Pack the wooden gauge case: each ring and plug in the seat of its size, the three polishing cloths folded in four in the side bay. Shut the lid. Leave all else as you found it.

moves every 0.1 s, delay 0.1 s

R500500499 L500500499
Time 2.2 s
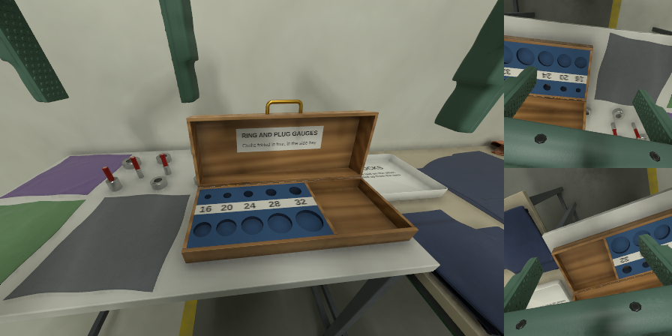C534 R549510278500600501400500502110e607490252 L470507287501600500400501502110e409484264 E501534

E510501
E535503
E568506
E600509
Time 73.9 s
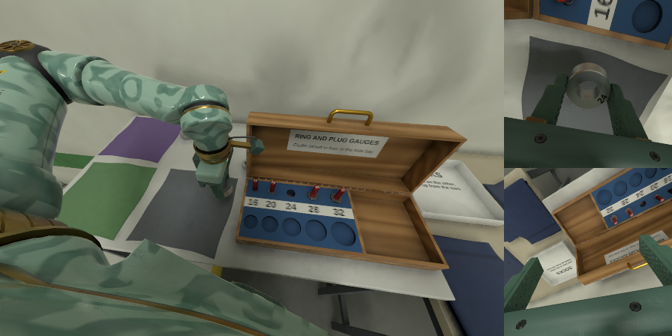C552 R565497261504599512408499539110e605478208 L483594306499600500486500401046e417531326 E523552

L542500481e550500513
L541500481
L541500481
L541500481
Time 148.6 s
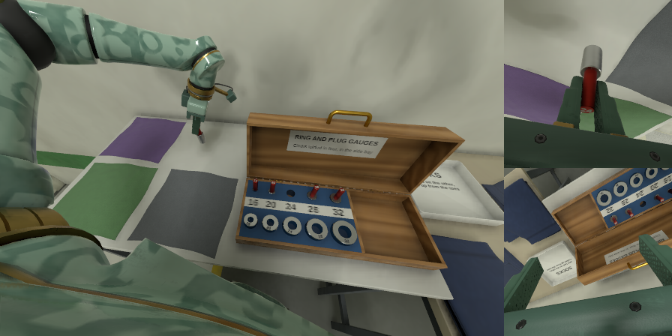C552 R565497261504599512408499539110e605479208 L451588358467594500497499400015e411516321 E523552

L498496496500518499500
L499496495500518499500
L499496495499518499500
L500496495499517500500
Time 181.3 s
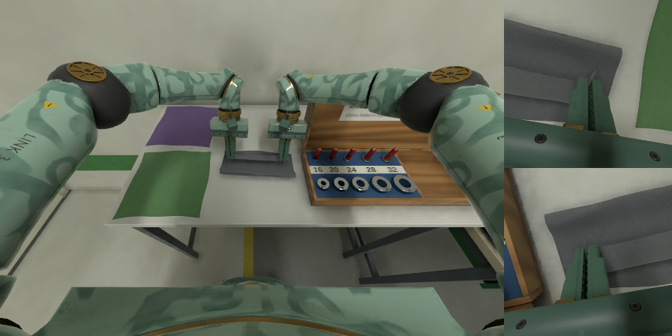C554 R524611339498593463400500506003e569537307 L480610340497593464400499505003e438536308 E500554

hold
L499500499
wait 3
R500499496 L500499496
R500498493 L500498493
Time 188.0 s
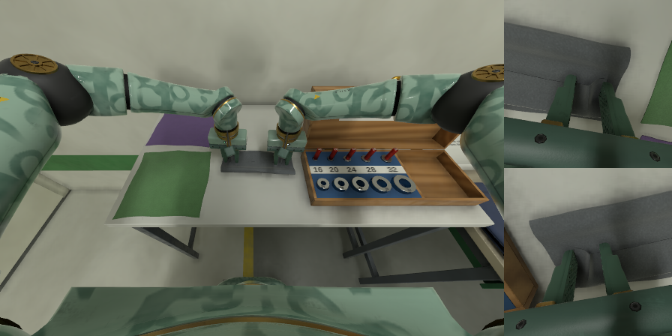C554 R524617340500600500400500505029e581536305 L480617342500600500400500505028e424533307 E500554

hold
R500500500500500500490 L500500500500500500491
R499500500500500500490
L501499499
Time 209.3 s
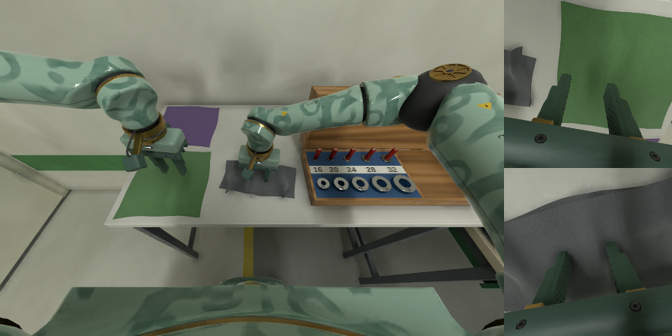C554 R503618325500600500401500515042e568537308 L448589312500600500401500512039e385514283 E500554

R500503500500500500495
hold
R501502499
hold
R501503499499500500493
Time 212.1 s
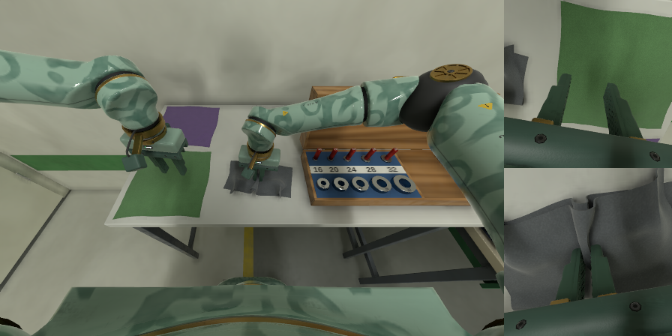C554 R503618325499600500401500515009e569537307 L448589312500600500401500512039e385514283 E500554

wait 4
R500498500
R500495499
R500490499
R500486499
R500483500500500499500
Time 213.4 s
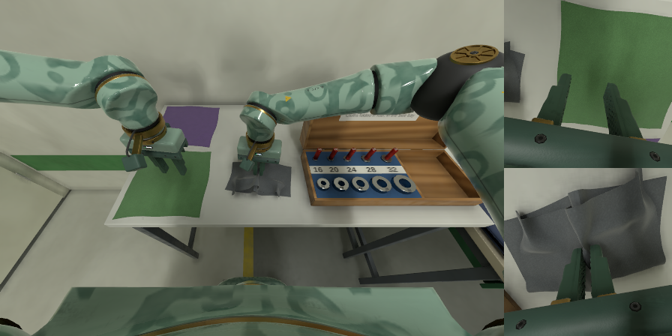C554 R503607324500600500401500515008e569529307 L448589312500600500401500512039e385513283 E500554

R500482500
R500482500
R500482500
R500482500
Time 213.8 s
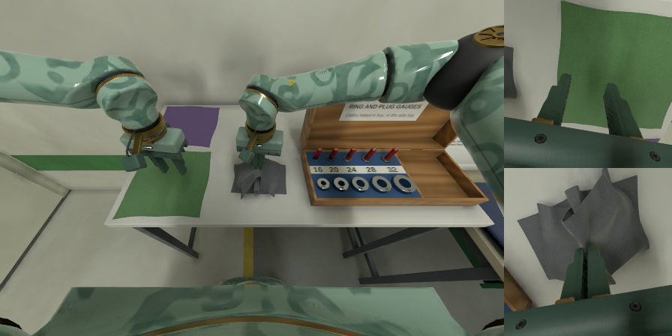C554 R503599325500600500401500515003e570525306 L448589312500600500401500512039e385513283 E500554

R500482499
R500481499
R500482500
R500482500
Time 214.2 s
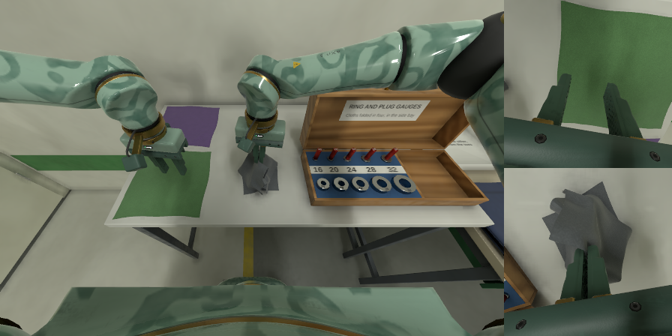C554 R503592324500600500401500515003e571520305 L448589312500600500401500512039e385514283 E500554

R500483500
R500485500
R500487499
R500491499
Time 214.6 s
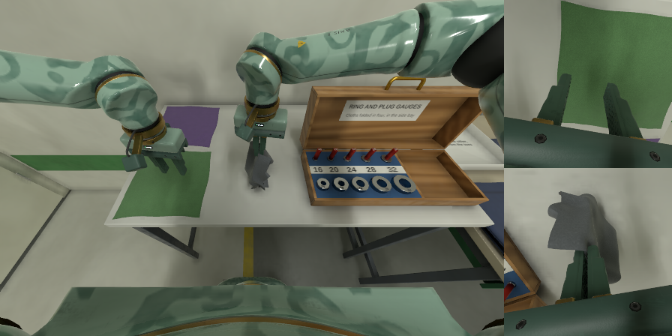C554 R503585325500600499401500515003e571516304 L448589312500600500401500512039e385514283 E500554

R500493500501500499500
hold
R500499499500500500500
hold
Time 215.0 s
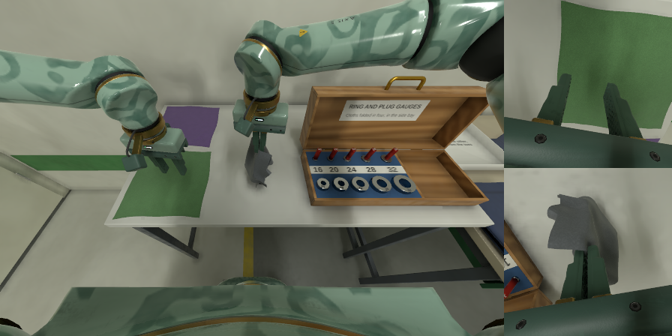C554 R503583325501600500401501515003e571515304 L448589312500600500401500512039e385514283 E500554

hold
hold
R500499500
hold
hold
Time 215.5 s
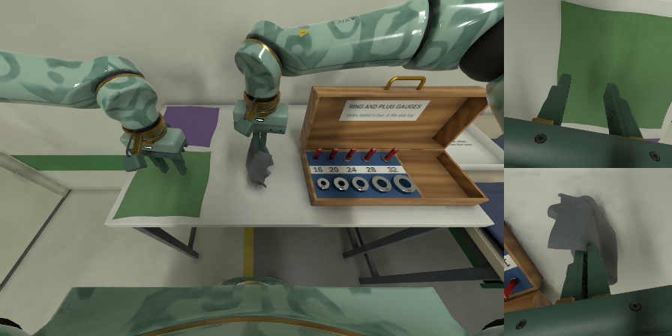C554 R503583325501600500401501515003e571515304 L448589312500600500401500512039e385514283 E500554

hold
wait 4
R502495498
R504490497
R507485496
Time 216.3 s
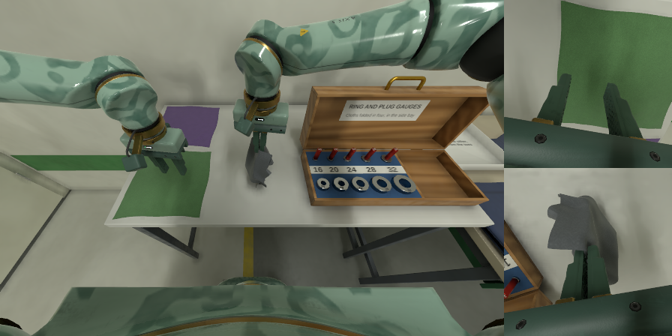C554 R504581324501600500401501515003e572514304 L448589311500600500401500512039e385513283 E500554

R509481496
R511478496
R511477495
R513478494
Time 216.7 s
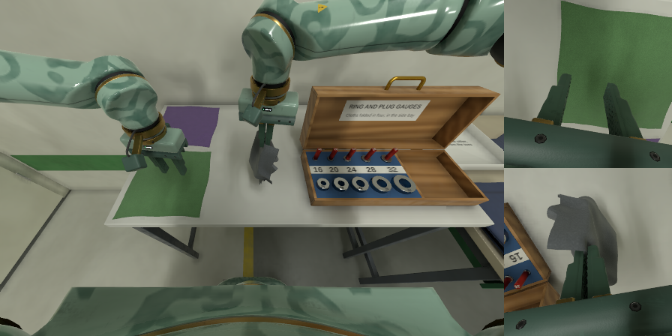C554 R508573323501600500401501515003e576509301 L448589312500600500401500512039e385514283 E500554

R515480493
R519485493500499500500
R521488493
R523492493
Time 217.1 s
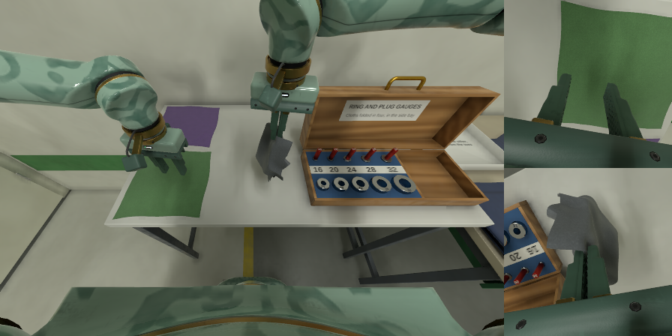C554 R515566320500600500401500514003e584505297 L448589312500600500401500512039e385514283 E500554

R524495493
R525498493
R525499493500499500500
R525499493
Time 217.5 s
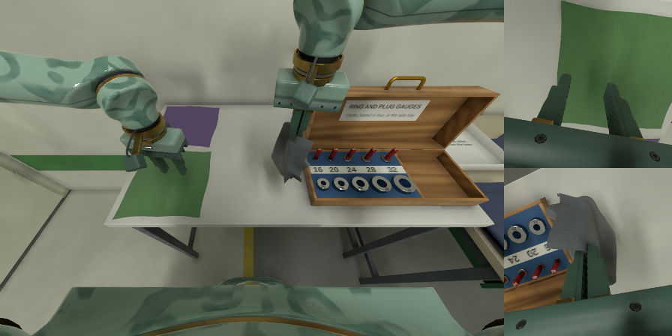C554 R525564317500600500401500514003e594505292 L448589312500600500401500512039e385514283 E500554

R525499493
R525499493
R525500493
R525500493500499500500
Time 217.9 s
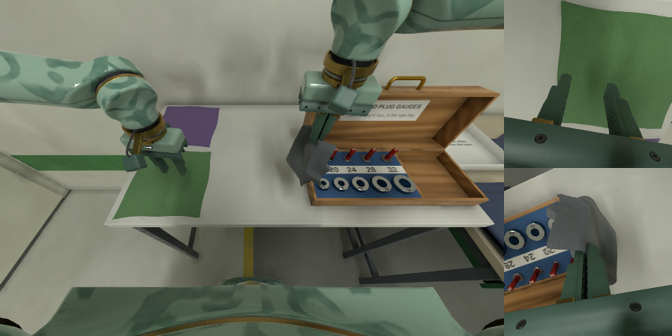C554 R535564314500600501401500513003e603506286 L448589312500600500401500512039e385514283 E500554

R525500493
R524499493
R523499493
R520499494499499499500
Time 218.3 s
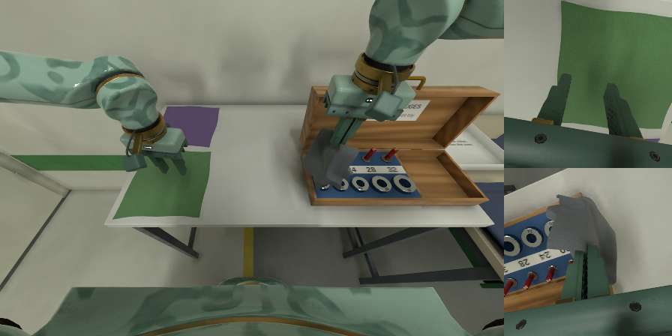C554 R546564312499600501401499512003e612507279 L448589312500600500401500512039e385514283 E500554

R516499496
R512500497
R509500497
hold
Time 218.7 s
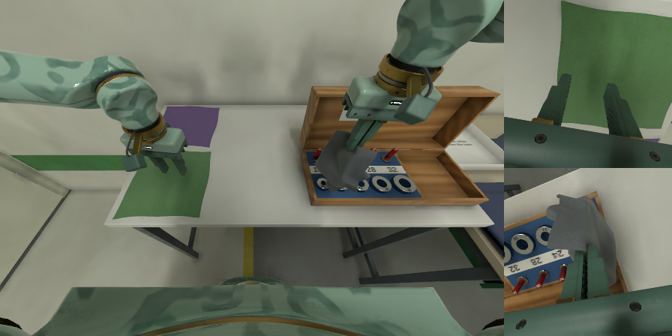C554 R552564310500600500401500511003e616509275 L448589312500600500401500512039e385514283 E500554

hold
hold
hold
hold
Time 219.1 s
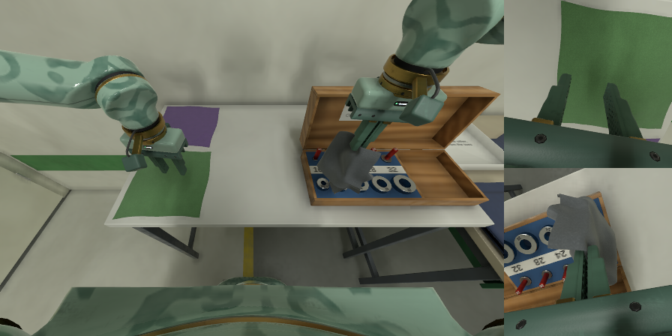C554 R553564310500600500401500511003e616508275 L448589312500600500401500512039e385514283 E500554

hold
hold
hold
hold
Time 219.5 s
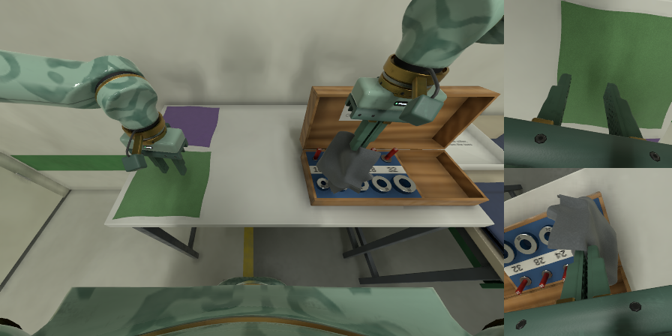C554 R553564310500600500401500511003e616508275 L448589312500600500401500512039e385514283 E500554

hold
hold
hold
hold
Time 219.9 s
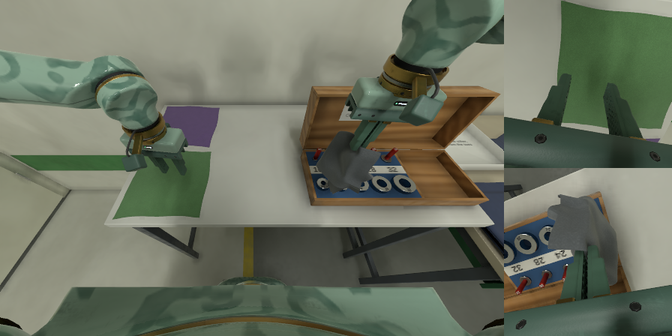C554 R553564310500600500401500511003e616508275 L448589312500600500401500512039e385514283 E500554

hold
hold
hold
hold
hold
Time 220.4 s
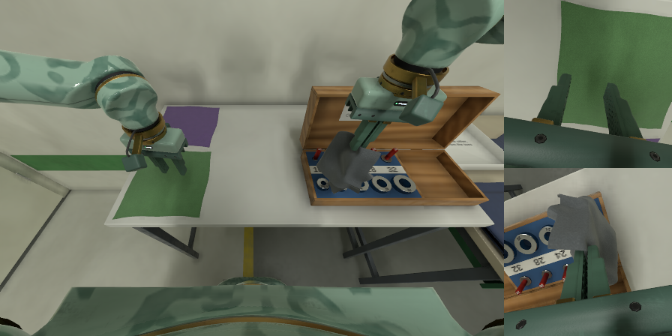C554 R553564310500600500401500511003e616508275 L448589312500600500401500512039e385514283 E500554

hold
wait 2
B500499500
B502492500
B504480500
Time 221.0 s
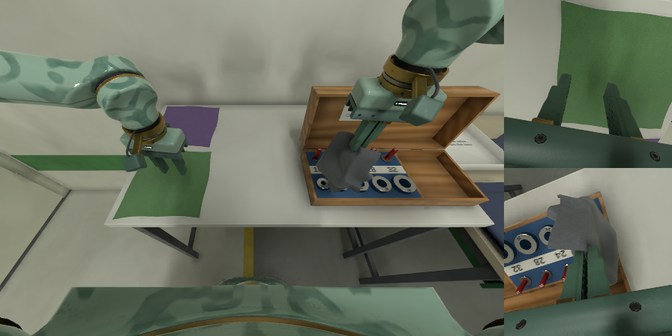C554 R553564310500600500401500511003e617508275 L448589312500600500401500512039e386514283 E500554

B506467500
B509455500
B511448499
B512442499
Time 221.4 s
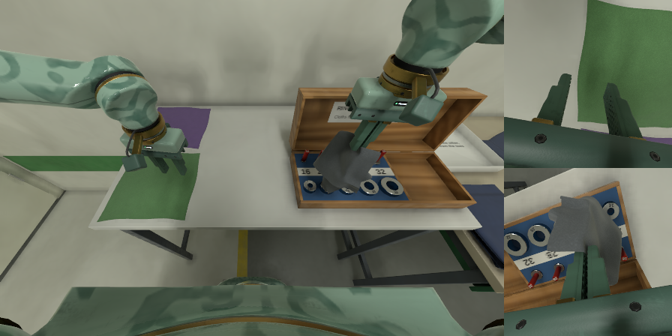C554 R553564310500600500401500511003e619508276 L448589312500600500401500512039e388514284 E500554

B512441500
B511442500
B510448500
B509456500
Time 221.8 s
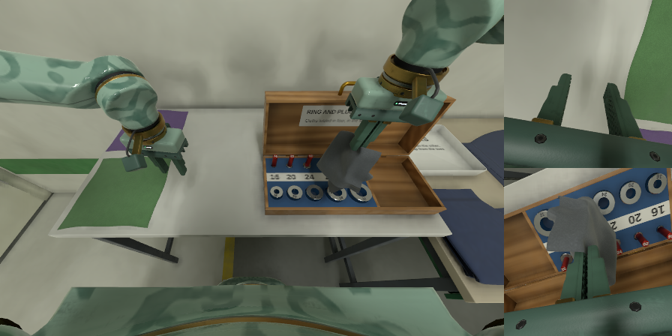C554 R553564310500600500401500511003e618508275 L448589311500600500401500512039e387513283 E500554

R498499499 B507467500
B504482499
hold
hold
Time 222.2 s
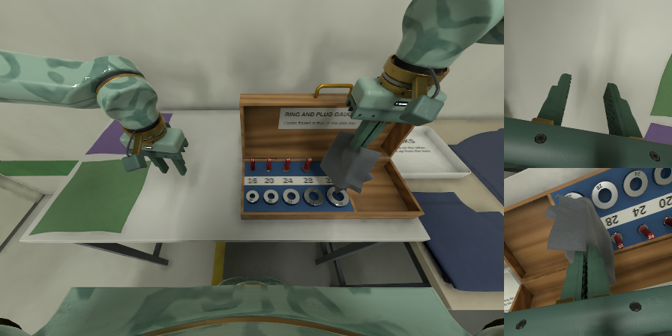C554 R553564310500600500401500511003e615508275 L447589311499600500401499512039e384513283 E500554

hold
hold
hold
hold
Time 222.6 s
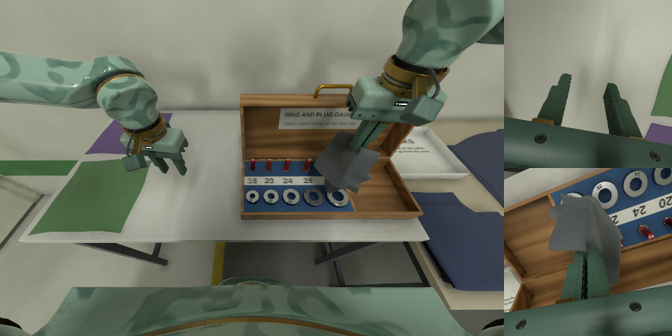C554 R553564310500600500401500511003e616508275 L448589312500600500401500512039e385513283 E500554

hold
hold
hold
hold
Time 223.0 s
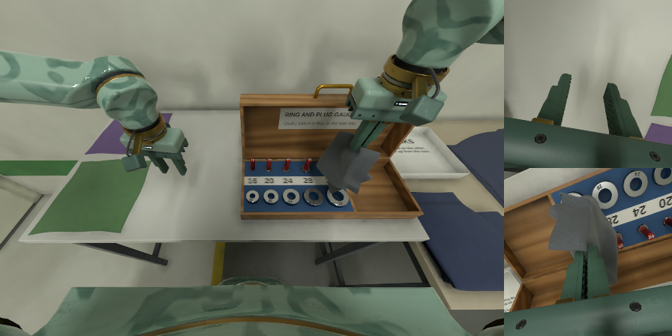C554 R553564310500600500401500511003e616508275 L448589312500600500401500512039e385514283 E500554

hold
hold
hold
hold
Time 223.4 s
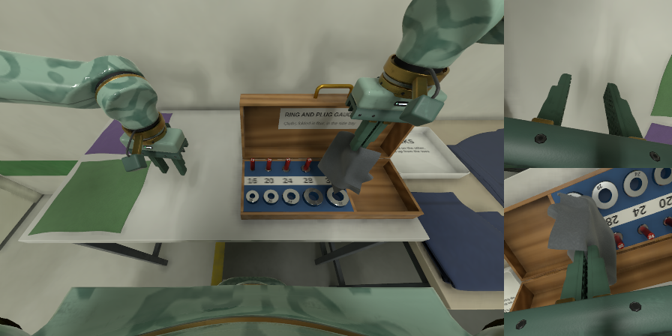C554 R553564310500600500401500511003e616508275 L448589312500600500401500512039e385514283 E500554

hold
hold
hold
hold
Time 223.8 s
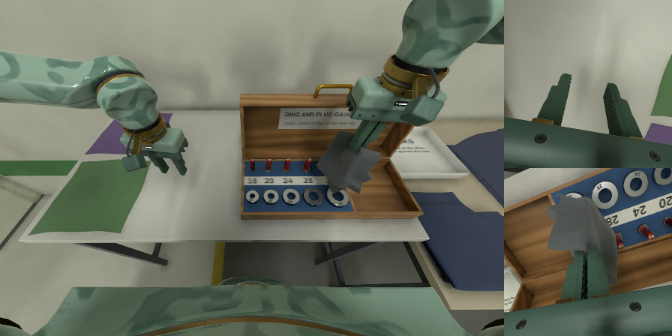C554 R553564310500600500401500511003e616508275 L448589312500600500401500512039e385514283 E500554

R500501499500503500500
R500502499500507500500
R501504500500511500500
R501505500500514500500
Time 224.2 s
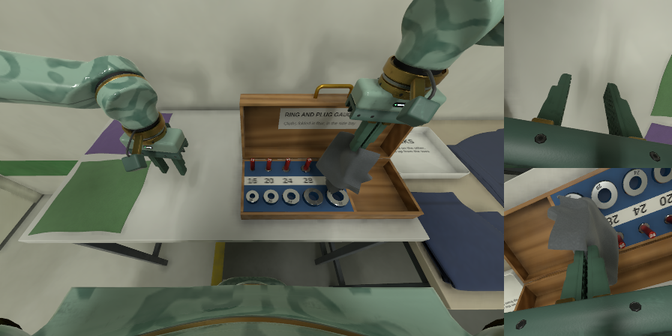C554 R553565310500600500402500518003e616509275 L448589312500600500401500512039e385514283 E500554

R502506499500516500500
R502505499500516500500
R502506499500517500500
R502508499500517500500
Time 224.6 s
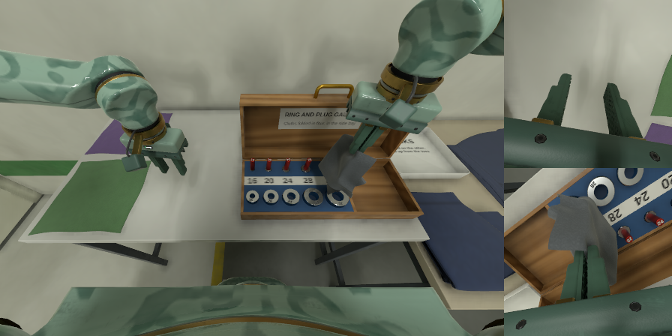C554 R554568310500600500408500540003e617511275 L448589312500600500401500512039e385514283 E500554

R504510499500516501500
R507512499500515501500
R509513500500511502500
R510513500500507502500
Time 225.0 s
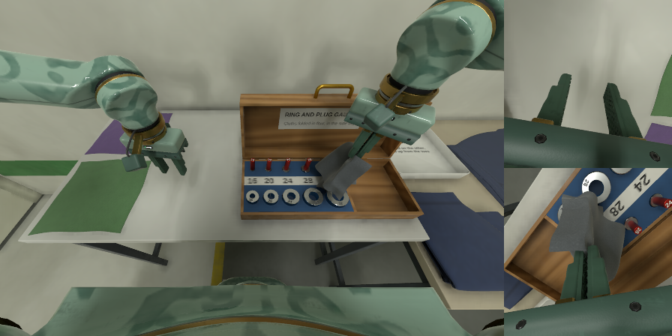C554 R556572309498600500420499560003e620515273 L448589312500600500401500512039e385514283 E500554

R511513500500503502500
R511513500500501503500
R511513500500500503500
R512513500501500503500
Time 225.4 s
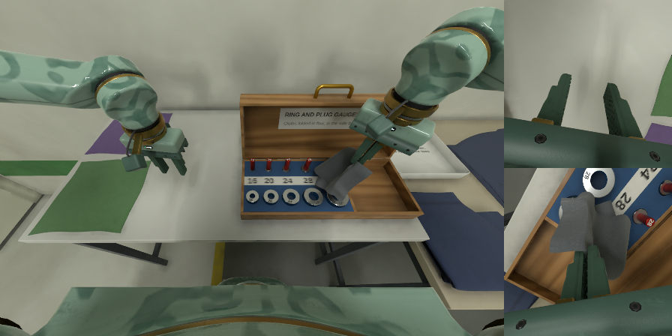C554 R561578310494600500423496564003e624520269 L448589312500600500401500512039e385514283 E500554

R512512500501500503500
R511512500500500504500
R511512501500500504500
R512511501500500505500
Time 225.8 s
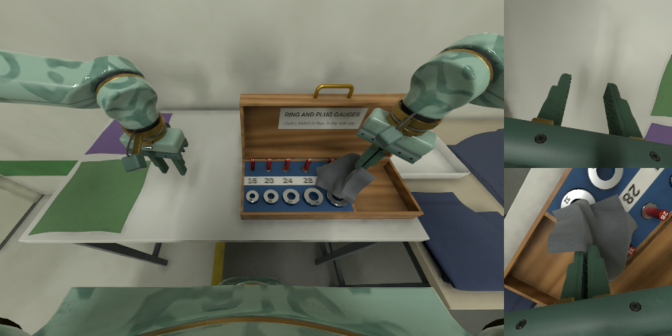C554 R566584310489599500423492564003e628525264 L448589312500600500401500512039e385514283 E500554

R513511501500500505500
R513511501500500505500
R512510501500500505500
R511510501500500505500
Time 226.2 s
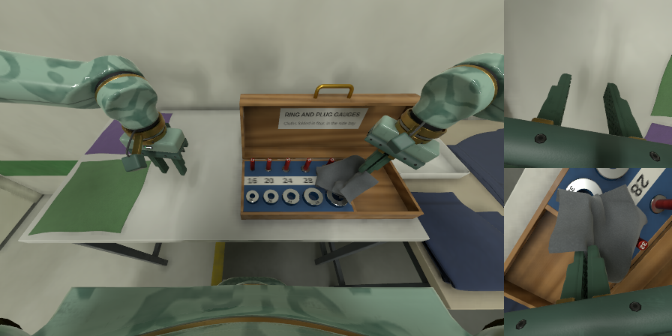C554 R571589311482598500424486563003e631529258 L448589312500600500401500512039e385514283 E500554

R510508501500500505500
R509507500500500504500
R506505500
R504503500501500501500
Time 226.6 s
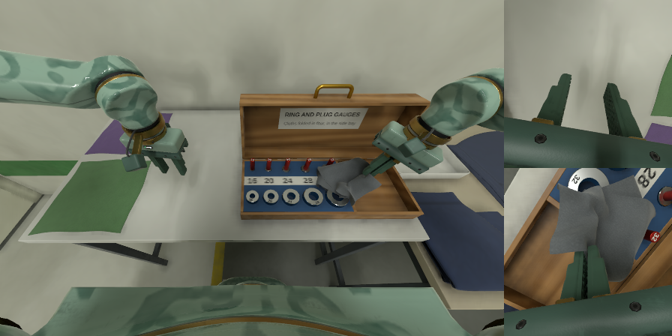C554 R575592311475597499425481563003e633531255 L448589312500600500401500512039e385514283 E500554

R502501500
R501500500500500501500
hold
hold
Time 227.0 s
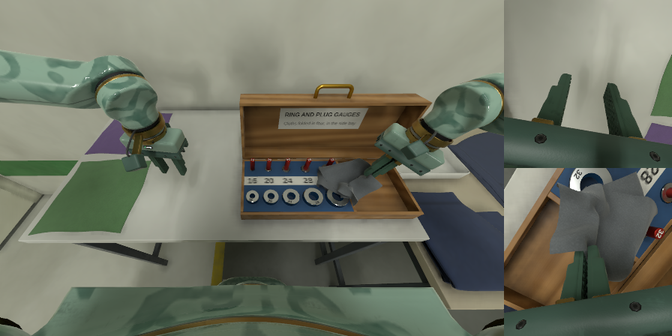C554 R576593311474597500425480563003e633532254 L448589312500600500401500512039e385514283 E500554

R501501500500501501500
R503503500500501502500
R505505500500500503500
R507506501500500504500
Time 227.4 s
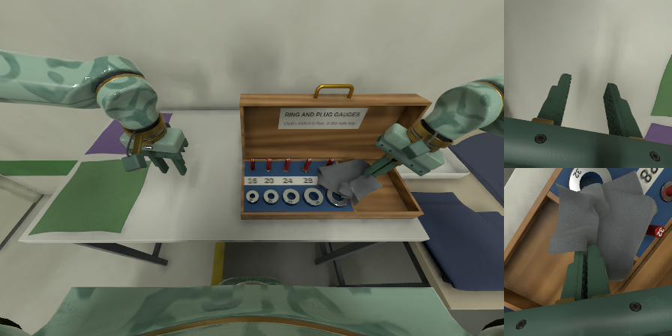C554 R577594312472596500426479564003e633533253 L448589312500600500401500512039e385514283 E500554

R508506501500500504500
R508507501500500505500
R508507501500500505500
R509507501500500505500
